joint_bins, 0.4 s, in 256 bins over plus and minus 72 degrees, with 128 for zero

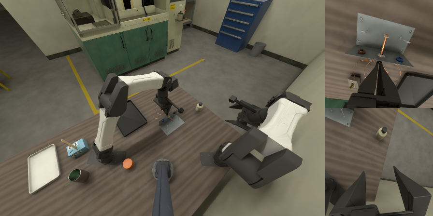R joints -49 -33 128 73 62 64, 245 -340 161, 48 15 -86, 84 -38 40, 75. L joints 46 32 79 70 91 86, 313 -21 55, 1 1 -100, -64 77 0, 4. Camera -86 1 638, 61 1 -80, 2 -100 0

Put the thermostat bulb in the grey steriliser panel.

128 128 128 128 128 128 255 129 127 129 127 128 129 0
